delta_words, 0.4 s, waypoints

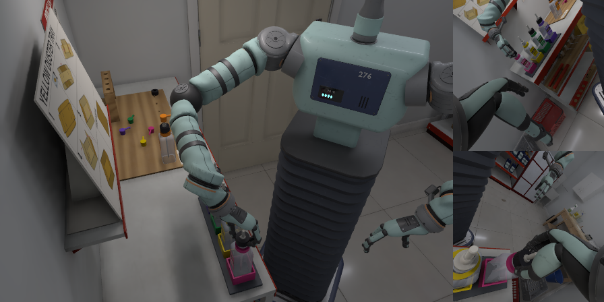R 51 703 488, -1 100 1, 93 1 -37, 30, tips 12 18 105, 18 60 105, 4 60 105. L 400 697 465, 0 100 0, 100 0 4, 81, tips 13 10 103, 18 -89 104, 3 -90 105. Base. Camera 879, 1 65 76, 100 -1 0

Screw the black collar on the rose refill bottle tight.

R right 0 tipnear 1 cw 44 close 15t502507499i499496500m500498500 L right 0 B500500500
